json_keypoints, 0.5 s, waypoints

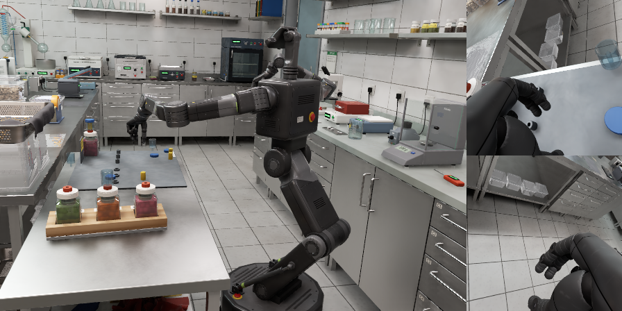R 401 -339 302, 0 0 -100, 97 25 0, 30, tips 15 25 125, 24 69 126, 6 69 125, -10 40 66, -21 39 60. L 603 356 106, -1 0 -100, -100 8 1, 54, tips 15 -12 124, 24 -81 126, 6 -81 125, -10 -41 66, -21 -39 60. Base. Camera -977 1617 585, 60 -76 -26, -78 -63 5
{"right": {"points": [400.8, -339.7, 421.7, 376.5, -345.5, 301.7, 424.7, -333.2, 301.7], "thumb": [14.8, 24.6, 124.6], "index": [24.0, 69.3, 125.7], "middle": [5.9, 69.4, 125.3], "ring": [-10.0, 40.0, 66.0], "little": [-21.3, 38.9, 59.8]}, "left": {"points": [604.3, 355.6, 226.1, 566.4, 359.0, 106.4, 640.2, 352.9, 105.8], "thumb": [15.2, -12.3, 124.4], "index": [24.0, -81.3, 125.5], "middle": [6.1, -81.5, 125.5], "ring": [-10.0, -40.6, 65.7], "little": [-21.4, -38.8, 59.6]}, "base": [0.0, 0.0, 0.000]}

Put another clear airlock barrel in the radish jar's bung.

{"right": {"points": [399.2, -338.4, 422.3, 375.6, -344.8, 302.2, 423.3, -332.6, 302.3], "thumb": [15.0, 24.3, 125.0], "index": [24.0, 69.4, 125.7], "middle": [5.8, 69.5, 125.4], "ring": [-10.3, 40.8, 65.3], "little": [-21.0, 38.9, 59.9]}, "left": {"points": [602.9, 356.6, 226.6, 565.3, 359.8, 106.8, 639.4, 353.7, 106.5], "thumb": [15.4, -12.6, 124.4], "index": [23.9, -80.7, 125.6], "middle": [6.0, -80.7, 125.5], "little": [-20.7, -38.9, 58.9]}, "base": [25.9, -58.9, -0.141]}
